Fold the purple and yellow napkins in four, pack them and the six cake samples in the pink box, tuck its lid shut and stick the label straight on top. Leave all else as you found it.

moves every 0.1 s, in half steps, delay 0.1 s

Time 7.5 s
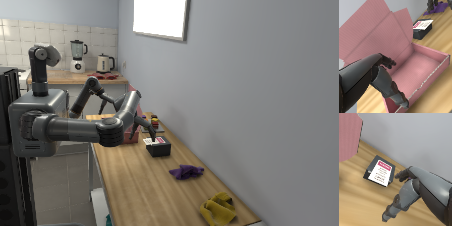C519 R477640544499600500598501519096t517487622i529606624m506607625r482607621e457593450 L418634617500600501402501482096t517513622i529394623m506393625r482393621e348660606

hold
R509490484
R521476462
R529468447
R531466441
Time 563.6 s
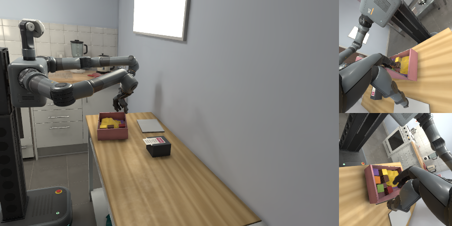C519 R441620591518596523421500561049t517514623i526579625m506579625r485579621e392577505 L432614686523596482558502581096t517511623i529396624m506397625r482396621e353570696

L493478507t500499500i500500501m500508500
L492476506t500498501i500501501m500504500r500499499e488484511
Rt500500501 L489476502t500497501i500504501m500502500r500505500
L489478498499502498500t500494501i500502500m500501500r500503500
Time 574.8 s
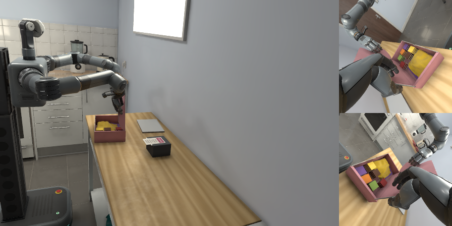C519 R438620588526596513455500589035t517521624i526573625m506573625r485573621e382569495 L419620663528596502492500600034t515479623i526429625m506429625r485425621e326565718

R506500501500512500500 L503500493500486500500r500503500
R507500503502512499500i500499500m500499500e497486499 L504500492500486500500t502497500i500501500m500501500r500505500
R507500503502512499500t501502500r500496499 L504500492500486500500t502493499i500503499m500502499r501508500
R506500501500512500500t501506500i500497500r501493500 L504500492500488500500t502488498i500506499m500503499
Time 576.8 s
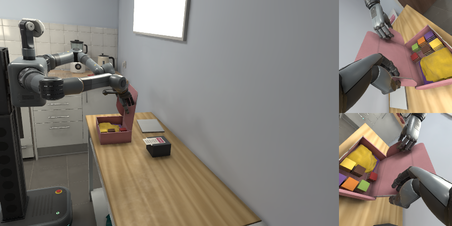C519 R449620592529596500498501600023t515526624i525565625m506565625r486564621e385570498 L427620654521596520432499573010t517464622i525440623m506435624r486438621e331560715

R507500507500498500500 L511498488502498499500t500512503
R507500507500496500500t503503500 L511498488t500513503
R507500507t503504499r500503501 L509500489500496500500i500498501r500498500
R507500507500496500500 L509502489
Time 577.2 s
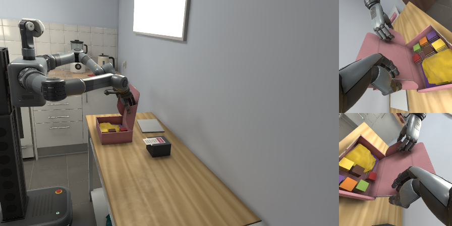C519 R451620593529596500497501600023t516526624i525565624m506565625r486565620e386571499 L429619651521596521430499572024t516475624i525435624m506435624r486435621e334560713

R507500507t502505499 L511500491t502498500
R506500508 L507500493500498500500t502496500
Lt502494499
Lt502492499
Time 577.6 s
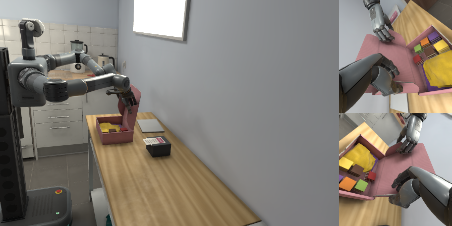C519 R453620594529596501495501600022t517527624i525565624m506565625r486566621e388572500 L431619649520596522429499570029t516480625i525435625m506435624r486435621e337560712

Rt502504499 Lt502491499
Lt502491499
Lt502491499
hold
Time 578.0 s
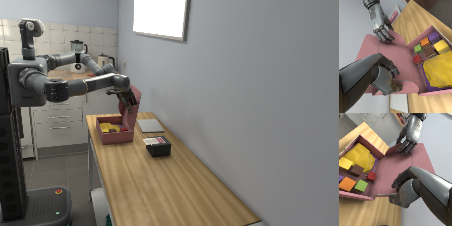C519 R453620595530596501495501600021t517528623i525565624m506565625r486566621e388572501 L431620649520596522429499570024t517475624i525435625m506435624r486434621e337561712

Rt501503500r500501500 Lt501493498
hold
hold
hold
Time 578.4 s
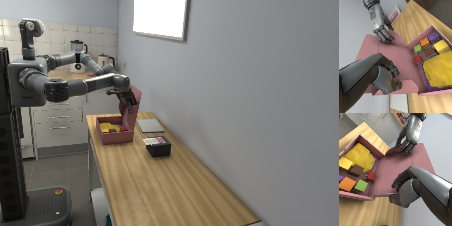C519 R453620595530596501495501600020t518529624i525565624m506565625r486566621e388572501 L431620649520596522429499570020t518470623i525435625m506435624r486434621e337561712

R498500504501504502500t500502500i500499500m500499500r500499500 Lt500497499
R497500507503512501500t500501500r500498500
R497500509504516499500t500505499r501494500
R497500509504514499500t501509497i500497499m500498499 Lt500498500
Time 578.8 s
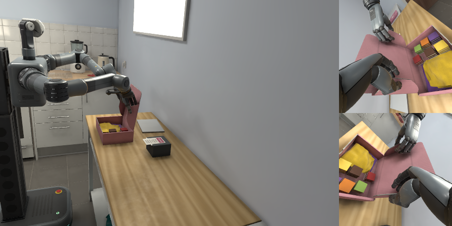C519 R453620595529596500499500600021t517528624i525565624m506565625r486565621e388572500 L431620649520596522429499570019t517470623i525435625m506435624r486434621e337561712

R497500509503514501500t501513497i500496499m500498499
R497500509503516501500t501514496i500495498m500497499 Lt500499500
R497498509504516499500t502516495i499493498m500497499r500497499
R498498508504514499500t501509497i500498499m500499499 Lt500499500
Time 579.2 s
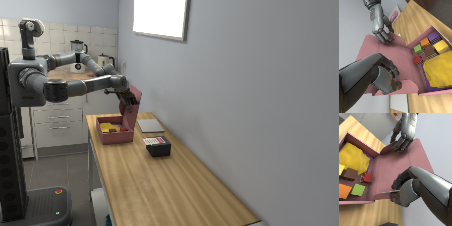C519 R452620597529596499511497599011t517534622i525561623m506563624r486561621e387572500 L431619649520596522429499570020t517471623i525435625m506435624r486434621e337561712

R498498508504514499500t501508498i500499500m500499500
R499498510503514498500t501509497i500499500m500499500 Lt500499500
R498498511503514498500t502512495i500496499r500496499
R497498509504514499500i500497499
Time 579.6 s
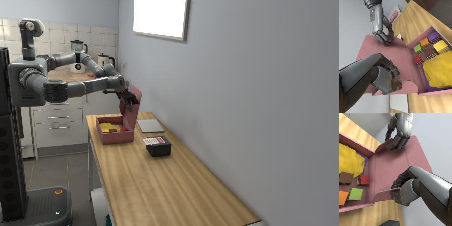C519 R452620599530595499522494597005t516538621i525558622m506561623r486562621e387573500 L431619649520596522429499570021t517472624i525435625m506435624r486434621e337561712

R497498507503510501500t503511496i500497499m500497499
Rt502508498i500499500
Rt502507498m500498500
Rt502506498
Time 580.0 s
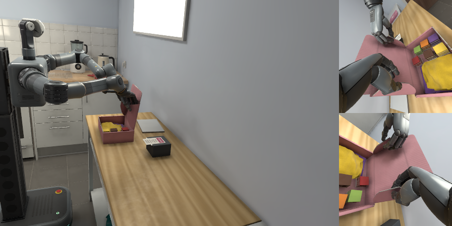C519 R452620600530595499528492596000t516541621i524556622m506559623r486562622e387574500 L431620649520596522429499570021t517472624i525435625m506435624r486434621e337561712

Rt501504499i500499500 Lt500498499
Rt501503500i500500501
R499498498t501502500m500500501r500497499
R499498496t500501499m500501500r500499500 L500498500
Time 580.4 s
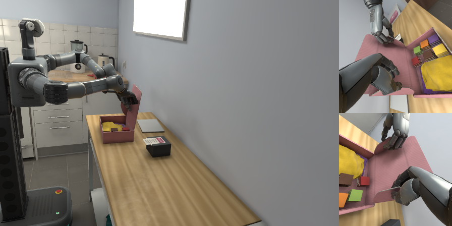C519 R452620600530595499528493596001t516540621i524556623m506559623r486561622e387574500 L431620649520596522429499570021t517472623i525435625m506435624r486434621e337561712

R498498494t500502499i500499499m500499500
R498496494t500501499i500500499m500500499r500501500 L500496500t500499500
R498496494t500503499i500500499r500499500 Lt500501500
R499496491t500502499i500501500m500501500r500500499 L500498500
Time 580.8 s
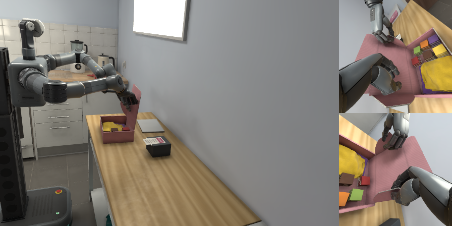C519 R451620599530595499528493596003t516538622i524555622m506559623r486563622e387573499 L431619649520596521429499570019t517470623i525435625m506435624r486434621e337560712

R499496491t501501499i500503500m500502500r500500499 L500498500t500501501
R499496491t501492500i501510501m500508501r500505499 L500496500
R497496492t501495500i500505501m500503500r500503499
R497496492t501489501i501509502m500507501r499506498 L498496501
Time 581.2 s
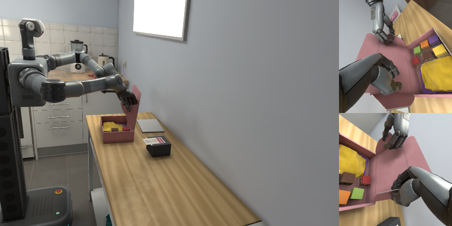C519 R451619597530595499528493596009t516535622i525559622m506562623r486566622e385572498 L431619649520596521429499570021t517471624i525435625m506435624r486434621e337560711

R498496494t501491501m500503501
R498496494t502485501i501511501m500509501r499509499 L500498500
R498496494500498500500t501491501i500504501m500503501r500505500 L500498500
R498490497497486499500t501489500i501508500m500507500r499509500 L500492500
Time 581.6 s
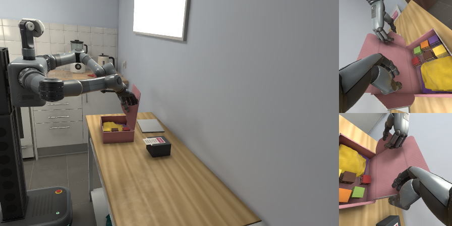C519 R451618596530595499528493596030t517522623i525568624m506568625r485571620e384571497 L431618649520596521429499570021t517471624i525435625m506435624r486434621e337560712

R497482499494474499500t501494500i500503500m500503500r500505500 L498486501i500501500m500501500r500501500
R498478501492468498500t501492499i501507500m500507500r499506500 L498482501
R499478503493466500500t500496499i500503500m500503500r500500501 L498482501
R498478504493464500500t499497499i500504500m500504499r500500501 L498484501
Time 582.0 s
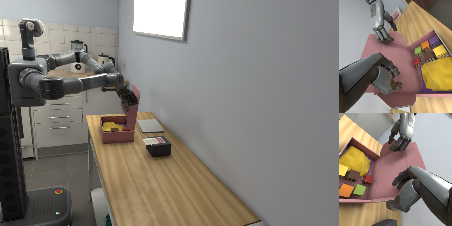C519 R450615595531595500512496599047t518511623i526575625m506575625r485579620e384569497 L431616649520596521429499570020t517471624i525435625m506435624r486435621e336559712

R498478501493464500500t499500500m500502500 L498484501t500499500e496488501
R498476501494466499500t499502501m500502500 L498484501e498484497
R497478502493466497500e517498518 L498482501i500501500m500501500r500501500
R498478501492466498500t500507501i500498500m500499500e519498521 L498482501
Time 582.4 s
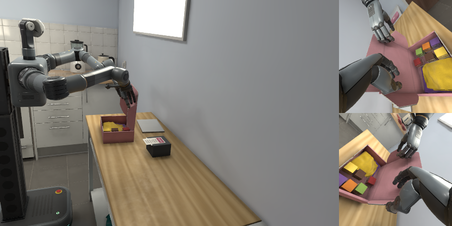C519 R450610596531595504485501599054t517509623i526579625m506579625r485579621e388570501 L431612649520596521429499570019t517471624i525436625m506435624r486435621e335556711

R498476501493466500500t500504500i500501500m500501500r500501500 L498482501
R498478501493466500500 L500484500
R498478501493466500500m500502500 L500484500t500499500
R499478503493466497500 L498484501
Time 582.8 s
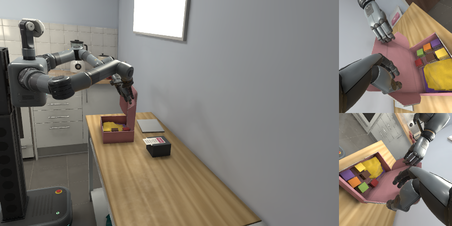C519 R450605596530595507460506591049t517514623i526579625m506579625r484580621e392570505 L431608650520596521429499570018t517470624i525436625m506436624r486436621e335554711

R499478503493466497500i500501500 L498484504t500498500i500501500m500502500r500501500
R500480507491470497500 L497486514
R502482511488474496500 L499490527t500498500i500502500r500502500
R502484513488476496500 L499492534t500496499
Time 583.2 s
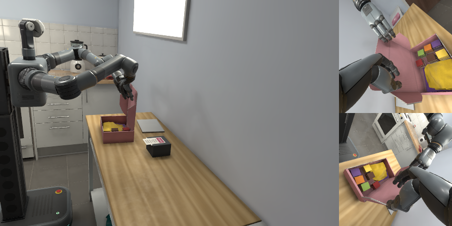C519 R450600597530595510438511578050t517514623i527580625m506580625r484580621e397570512 L430605651520596521429499570015t517469624i525437625m506438624r486437621e334553712

R503484515487476494500t499499500r500501500 L500492536t500498500i500502500m500502500
R502486513487476494500 L500492536t500496499m500501500r500502500
R503484512489476495500i500501500m500501500 L499492534t500499500i500502500m500501500r500501500
R503484512489474495500 L498492533t500498500r500502500
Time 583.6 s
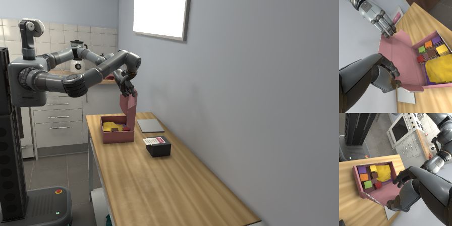C519 R451597600532595506425521563051t517513623i527580625m506580625r484580621e401569520 L430603659520596521429499570011t517466624i525439625m506439624r486438621e330553714

R502484513488474493500 L501492533500502500500t500495499i500504499m500502500
R502488513488476493500e508484531 L506498534498510504500t500501500i500501500
R502490513489476491500 L512504536494520509500m500501500e506506498
R502490513491476489500 L515508533493526512500
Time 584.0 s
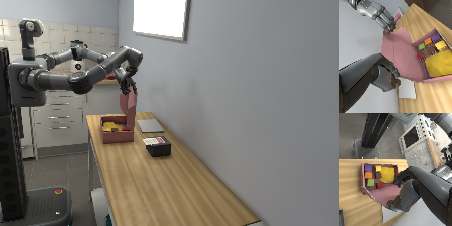C519 R451594602535594505416529546052t517513623i527581625m506581625r484581621e404567528 L430602666520596520431499573005t517462623i524442624m506441624r486440621e327554715

R502490513493476490500 L517506532493528512500
R502492513492474491500 L516510531493528512500
R502490513491474489500 L517508532492528510500
R500490514491474489500e503486522 L515508533492528510500
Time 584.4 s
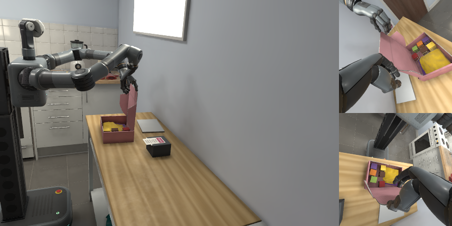C519 R452592605540591506411537527052t517513623i527581625m506581625r484581621e406565533 L433604673514598510448498585009t517466623i525441625m506441624r486440621e332558714

R501490512492476491500e500478514 L514506532492526510500
R500494507496486493500e501484509 L508504519497518507500
hold
R499500498500500500500
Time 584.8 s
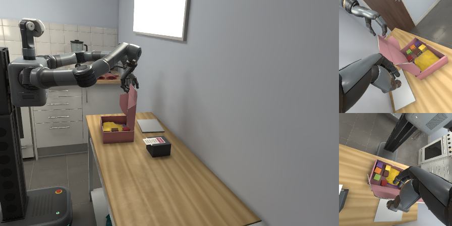C519 R453590608545589508411544510052t517513623i527581625m506581625r484581621e406561537 L436605679509600503464500593009t517466623i525441625m506441624r486440621e340561710

hold
hold
R502502506500496500500e498494501
R506504508497492499500t500501500r500499500e499488510
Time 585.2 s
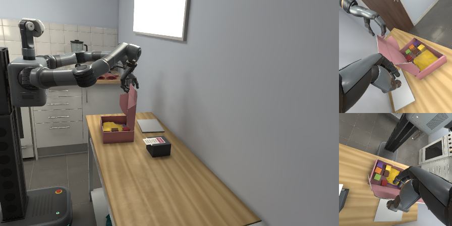C519 R453590608545589508411544510052t517513623i527581625m506581625r484581621e406561537 L436605678509600504465500594009t517466623i525441625m506441624r486440621e340562710

R507506510495488496500i500499500m500499500
R507506514495486496500i500498500m500498500
R509508518495484496500t500504500m500499500r500499500e502488525 L500498500
R511508519494482494500t500502500m500498500r500498500e501480526
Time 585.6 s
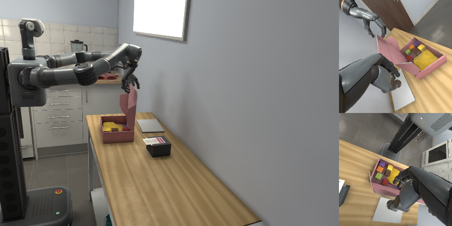C519 R454591610546588510411546501051t517513623i527580625m506580625r484580621e407560540 L436605678509600504465500594009t517466623i525441625m506441624r486440621e340562710

R509510518494480494500t500503500i500499500m500499500e501488523
R509514518494478494500t501507500i500496500m500497500r500496500
R506522516494482494500t500503500m500496500
R502526513495486496500t500506500i500496500m500497500r500495500
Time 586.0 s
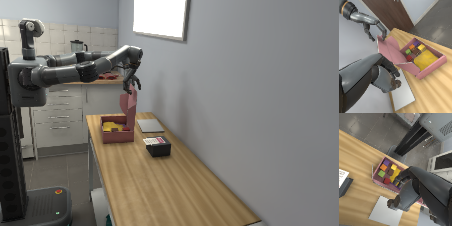C519 R456594615547587513414549485045t517517623i526578625m506579625r485578621e407558545 L436605678509600504465500594009t517466623i525441625m506441624r486440621e340562709

R499526510496488498500t500499500i500499500r500498500
R498524508497490499500t500501500i500499500m500499500r500497500
R499520506498492501500t500508498i500495499m500497499r500498500
R498516504498494501500t500502500i500496500m500496500r500497500
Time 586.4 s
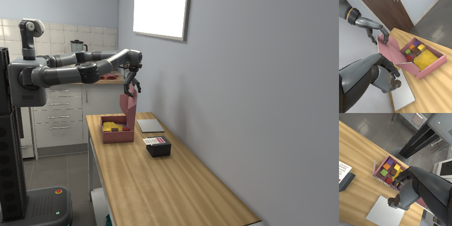C519 R457599617547587515417550475039t517520623i526575625m506575625r485574621e408560547 L436605678509600504465500594009t517466623i525441625m506441624r486440621e340562709

R499512503499496498500t500504500m500498500
R499508503499496498500t500497501i500501501r500499500
R498504501t500502500i500499500m500499500
Rt500498500i500499500
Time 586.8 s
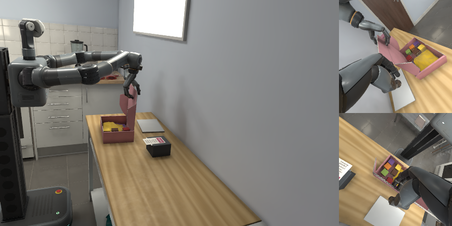C519 R456602618547587516418549472032t517524623i526572625m506572624r485571621e408561548 L436605678509600504465500594009t517466623i525441625m506441624r486440621e340562709

Ri500499500
R500500500
Rt500501500i500499500m500498500r500498500
R496502498t500503500i500498500m500499500
R489502495502500499500t500501500m500499500
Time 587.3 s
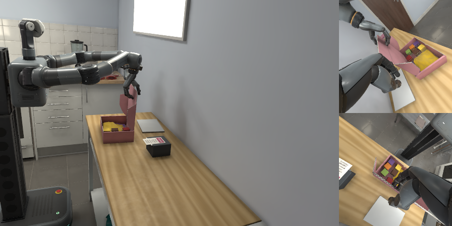C519 R456602618547587516418549471031t517523623i526571625m506571624r485570621e408561548 L436605678509600504465500594009t517466623i525441625m506441624r486440621e340562709

R484502494502500496500t500501500r500498500
R483502492t501508499i500495499m500497500r500496500
R481502493501500497500t500503500i500496500m500496500
R479502494502500496500t500503500i500495500m500495500r500495500
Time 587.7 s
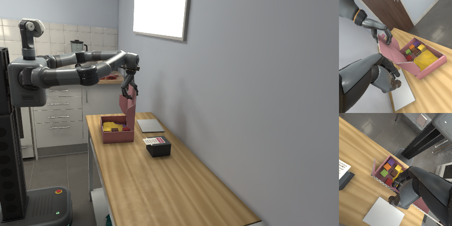C519 R453603617549586516419551472024t517527623i525567624m506569624r486567621e408562544 L436605678509600504465500594009t517466623i525441625m506441624r486440621e340562709

R477504491501500494500t499501500i500497500m500495500r500496500
R476502489503500493500t500502500i500496500m500495500
R474502491504500488500t500501500i500499500m500501500r500496500
R476502492505500482500t501507498i500496499m500500499e491496461
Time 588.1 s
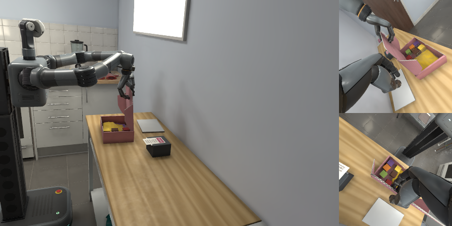C519 R448603615553583518422556473018t517529623i525563624m506563624r486563621e407562539 L436605678509600504465500594009t517466623i525441625m506441624r486440621e340562709

R481504493507500478500t501514496i499493497m500498498e490492463
R487504494509500477500t502521493i499489496m500495498
R489504495509500477500i499489496m500495498
R493504497508500476500i499487496m500495499r500499500
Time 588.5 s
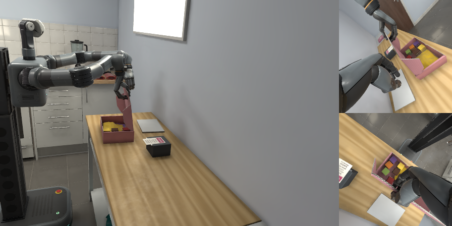C519 R445604614566572522432569476004t518541620i525560623m506561623r486560621e405561530 L436605678509600504465500594009t517466623i525441625m506441624r486440621e340562709

R496506498509500474500t501509497r500496499
R497506499509500474500m500495499
R497506499509500474500t501508498r500496500
R499508498509500474500t501506499i499492498m500497500r500497499
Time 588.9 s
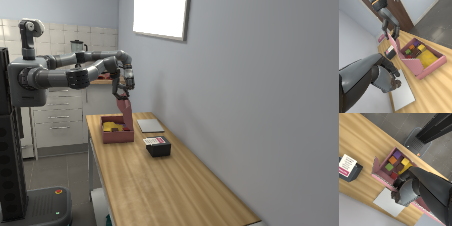C519 R444604614578557526446582481003t518540620i525558624m506560623r486558621e403562525 L436605678509600504465500594009t517466623i525441625m506441624r486440621e340562709

R499508498508500473500t500504499i500494498m500498500
R499508498508500473500t500503500i500496499m500499500
R497508499509500474500t500500501i500497499m500501500r500499500
R496508498509500477500t500498501i500499500
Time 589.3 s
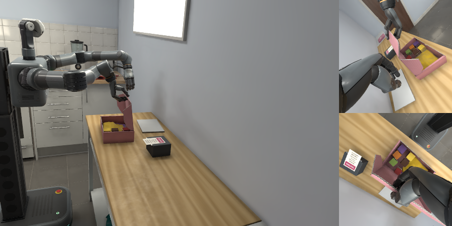C519 R443605614587540529462592487004t517538621i524558624m506559623r487557621e401564520 L436605678509600504465500594009t517466623i525441625m506441624r486440621e340562709

R496508498507498478500t500498501m500502501r500501500
R499508498507500478500t500498500i501500500
R499508498507500481500t500499500
R502508499505500482500r500501500
